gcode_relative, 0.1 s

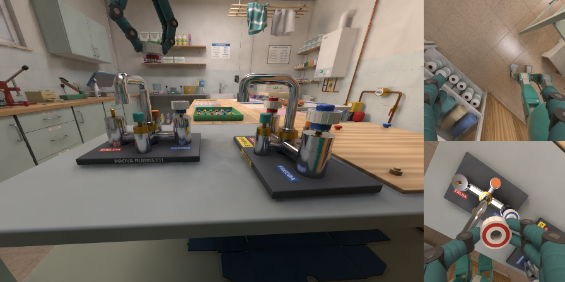R 506 -234 1094, 0 -4 -100, -11 -99 4, 30, tips 0 -24 144, 12 22 146, -12 24 146. L 301 380 1116, 0 0 -100, 0 -100 0, 126, tips 0 75 145, 12 -74 147, -12 -74 147. Base. Head -46 20. Camera 169 -67 1014, 65 -68 -34, -72 -70 0

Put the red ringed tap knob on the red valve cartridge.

T1 G91 G1 X11.2 Y20.5 Z-8.5 A0.1 B0.0 C0.4 S15.2
